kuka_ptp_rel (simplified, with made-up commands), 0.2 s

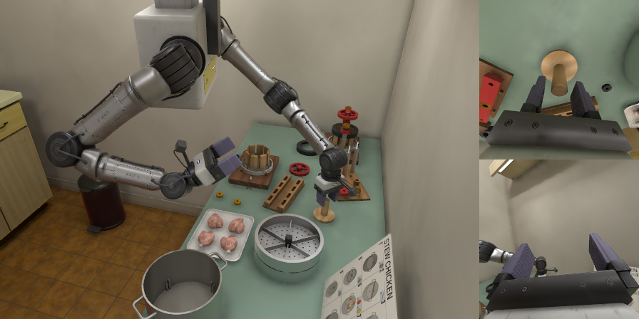R joints -59 10 25 139 -8 44 35, 199 -324 1256, 82 28 49, 28 -96 9, 94. L joints 49 -4 -81 47 52 -71 -1, 518 -54 908, 0 0 -100, -83 -56 0, 45. Torso joints 667. Base. Camera 308 -1129 1757, -9 84 -54, 99 11 0

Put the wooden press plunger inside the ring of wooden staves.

L: PTP_REL {A1 -0.32, A2 -0.78, A3 0.07, A4 -2.05, A5 -0.06, A6 1.02, A7 -0.95}
